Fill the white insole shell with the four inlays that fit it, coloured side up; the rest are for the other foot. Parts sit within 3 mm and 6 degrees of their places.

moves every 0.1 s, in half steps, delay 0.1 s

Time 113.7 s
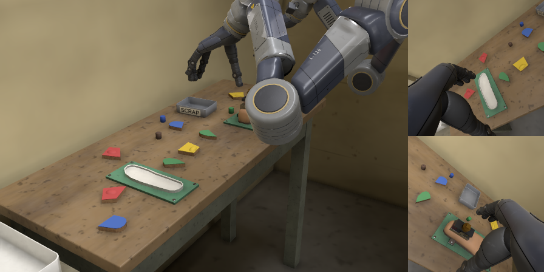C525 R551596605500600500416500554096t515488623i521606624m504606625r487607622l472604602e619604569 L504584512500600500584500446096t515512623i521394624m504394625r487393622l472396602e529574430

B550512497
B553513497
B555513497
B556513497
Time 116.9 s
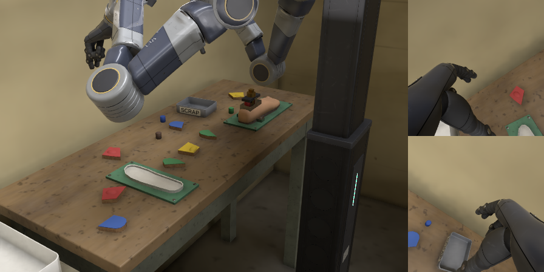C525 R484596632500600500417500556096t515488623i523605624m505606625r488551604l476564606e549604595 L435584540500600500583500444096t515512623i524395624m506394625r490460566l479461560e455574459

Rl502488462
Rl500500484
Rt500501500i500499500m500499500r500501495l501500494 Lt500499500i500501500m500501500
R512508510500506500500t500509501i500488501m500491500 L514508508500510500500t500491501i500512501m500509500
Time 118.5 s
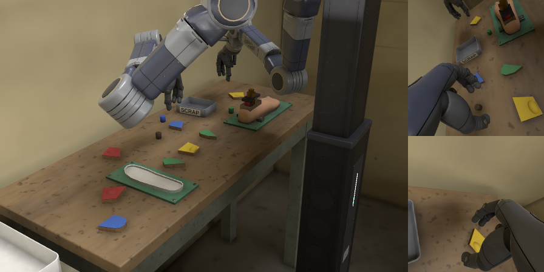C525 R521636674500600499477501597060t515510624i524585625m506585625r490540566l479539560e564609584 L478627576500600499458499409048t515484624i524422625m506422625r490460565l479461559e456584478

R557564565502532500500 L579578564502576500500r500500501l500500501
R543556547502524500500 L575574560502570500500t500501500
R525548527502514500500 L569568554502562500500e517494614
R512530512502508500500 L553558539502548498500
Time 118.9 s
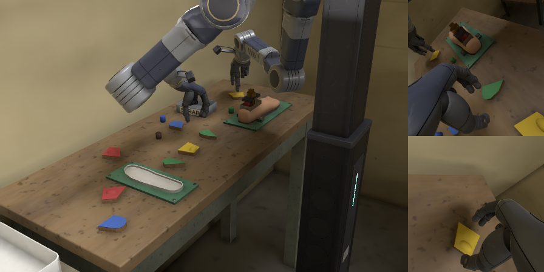C525 R530648684500600499494501600062t515508624i524585625m506586625r490540566l478539560e563609587 L492642588500600499421499438047t515484624i524423625m506422625r490460566l479461560e456584496

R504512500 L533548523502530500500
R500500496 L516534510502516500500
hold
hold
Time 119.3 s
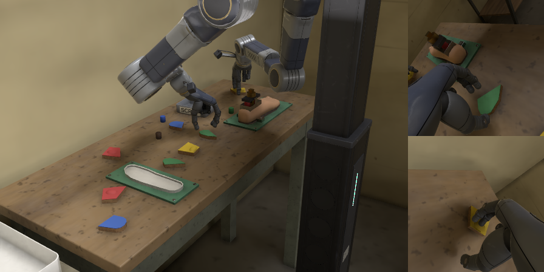C525 R531651686500600500496500600062t515508624i524585625m506586625r490540566l478539560e563609587 L498651593500600500410500456047t515484624i524423625m506422625r490460566l479461560e460585511

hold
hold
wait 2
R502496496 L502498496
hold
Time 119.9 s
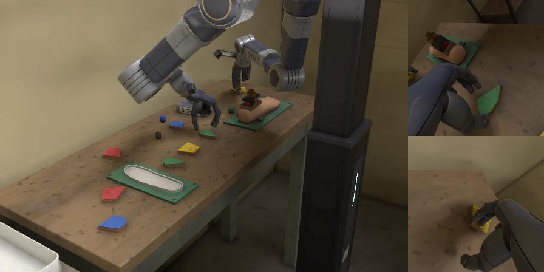C525 R531651686500600500496500600062t515508624i524585625m506586625r490540566l478539560e563609587 L498651593500600500410500456047t515484624i524423625m506422625r490460566l479461560e461585511

hold
R502494500 L500502496
R504478512500498500500 L500514498
R507462530 L500528498
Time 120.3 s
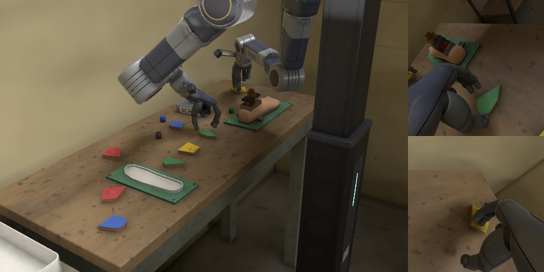C525 R531650686500600500496500600062t515508624i524585625m506586625r490540566l478539560e563609587 L498652593500600500410500456047t515484624i524423625m506422625r490460566l479461560e461585510

R513474556500496500500 L500528498
R518496574500494500500 L498522498500498500500t500496500i500504500m501504500
R513518560500494500500 L500512498t500495500i500505500m501505500
R507530532 L502506498t500495500i500505500m500505500
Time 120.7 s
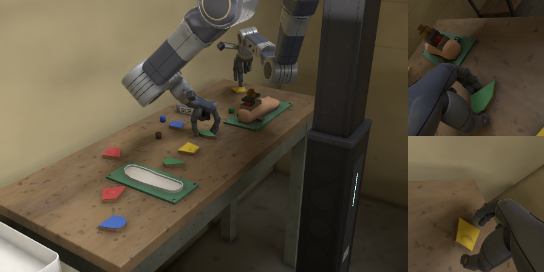C525 R534647699500600500492500600062t515508624i524585625m506586625r490540566l478539560e559606597 L498657593500600500411500455044t515483624i524424625m506424625r490460566l479461560e463587511

R504522510 Lt500496500i500505500m500505500
R502506500 Lt500496500i500505500m500505500
Lt500496500i500505500m500505500
Lt500499500i500501500m500501500
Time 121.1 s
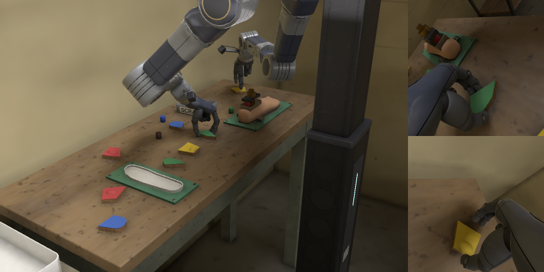C525 R534651702500600500491500600062t515508624i524585625m506586625r490540566l478539560e559604601 L498658593500600500411500455035t515480625i524430626m507430626r490460566l479461560e463587511

Lt500494499i499502499m500502499r500500499l500500499
L500498498t501490498i499504499m500504498r500500497l501500497
L500492498t501487497i499505499m500505498
L500484498r500500497
L500474498i500507499m499506499r500500497l501500497
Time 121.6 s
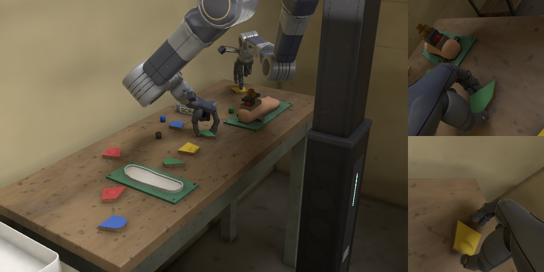C525 R534651702500600500491500600062t515508624i524585625m506586625r490540566l478539560e559604600 L498657593500600500411500455033t515478624i523430625m507430625r490460564l479461557e463587511

L502464498r500500497e484484500
L502464496r500500497
L500472496m500506498r500500497l500500498
L500484498
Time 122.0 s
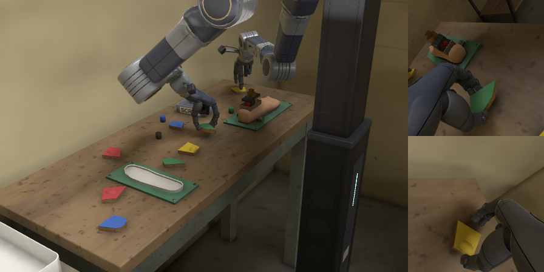C525 R534651702500600500491500600062t515508624i524585625m506586625r490540566l478539560e559604600 L498651593500600500411500455033t515478624i524431626m506430626r490460561l480461555e460584510

L500492498r500499497l500500498
hold
hold
R500510498 L488486482500506500500r499499499l500499499
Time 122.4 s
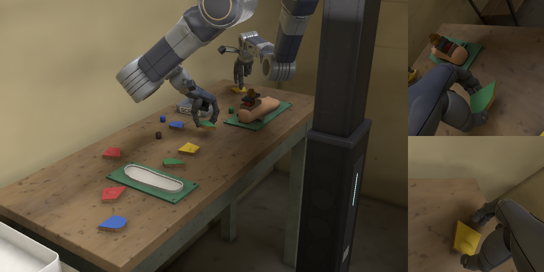C525 R534651702500600500491500600062t515508624i524585625m506586625r490540566l478539560e559604600 L498649593500600500411500455033t515478624i524431626m506430625r491460558l479461553e460584510

R500524498 L471476463500512500500
R500526498 L451480439500518500500
R500520498t500504500i500496500m500496500 L436492421500522500500r500499499l500499499e477492445
R500510498t500505500i500495500m500495500 L426498412500526500500e477490441
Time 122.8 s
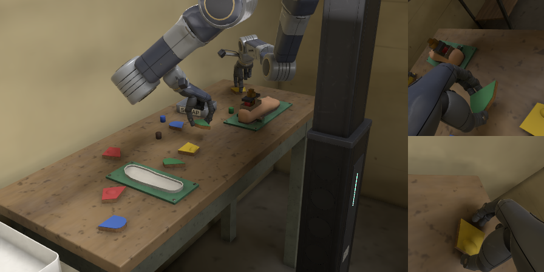C525 R534656702500600499491501600062t515508624i524585625m506586625r490540566l478539560e559604600 L492645586500600500407500462033t515478624i524431626m506430625r490459557l479460552e457583504

R502504496t500505500i500495500m500495500 L424500408500528500500e481490442
Rt500504500i500495500m500495500 L424500406500530500500e485488444
Rt500504500i500495500m500495500 L422498406498530500500e485482448
R500498498t500504500i500495500m500495500 L420500406498528500500e485480454
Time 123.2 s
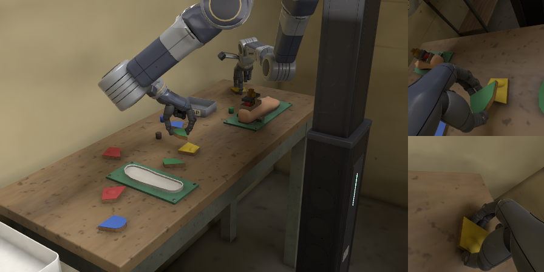C525 R534657702500600500491500600051t515513624i524580625m506580625r490540566l478539560e559605600 L476645567500600501402500482033t515478624i524431626m506430625r490458556l478459551e453581490

Rt500501500i500499500m500499500 L420500406498528500500e487478456
Rt500506499i500499499m500498499r500500499l500500499 L422500404498530500500e487476460
Rt501511499i499497500m500497499r500500497l501500497 L424500408500530500500e487476466
R502492500t501512499i499495500m500495499 L430506416500526500500e489478474
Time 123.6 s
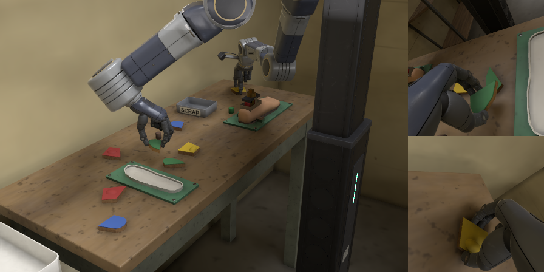C525 R534657702500600500491500600050t515513624i524578625m506578626r490540566l478539560e559605600 L459645547500600501400500503033t515478624i524431626m506430625r490458556l478459551e450577480

R502482500t501512499i499493500m500493499r500500497l501501497 L440516427498522500500
R502472498r500500497l501501497 L461528453498514500500
R500466498i500493499 L479534474498508500500
R502466498r500500497l500500498 L494524490
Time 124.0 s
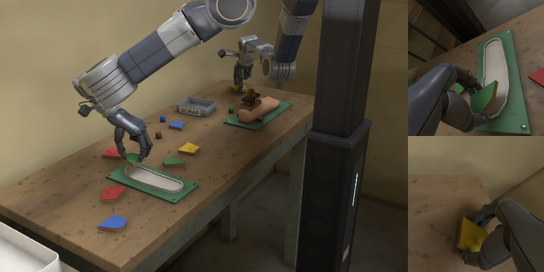C525 R534653702500600500492500600048t515515624i523577626m506578625r490540562l479540555e559604601 L445650531501600501402501520033t515478624i524431626m506430625r490458556l478459551e449575476

R502470500t500512498r500500497l500500498
R502482498
Rr500501497l500501498
hold
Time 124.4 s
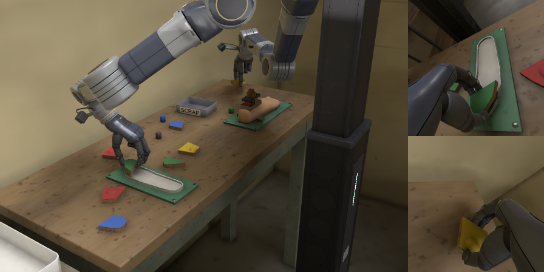C525 R534648702500600500492500600047t515515624i524577626m506577625r490540559l479540553e558604601 L445652530501600500402501521033t515478624i524431626m506430625r490458556l478459551e450575476

hold
Rr500501499l500501499
R500498496500498500500
R493488476500492500500 L502502500
R483478450500482500500t501513499r499501499 L504506500500498502500
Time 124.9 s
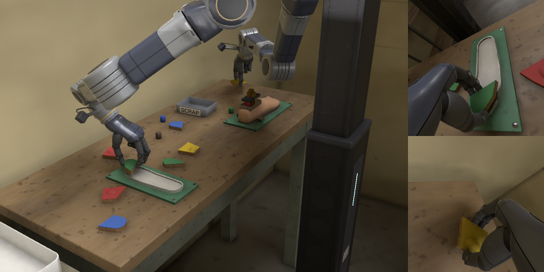C525 R534648701500600500490500600047t515515624i524577626m506577625r490542557l478542551e559605599 L445652530501600500402501521033t515478624i524431626m506430625r490458556l478459551e450575476

R472478421500470502500 L504508500
R464482401500462502500 L502508498
R459484387500458500500 L502506498
R455486381500454500500 L502506498t500491499i499505499m500504499r500499500l500499500
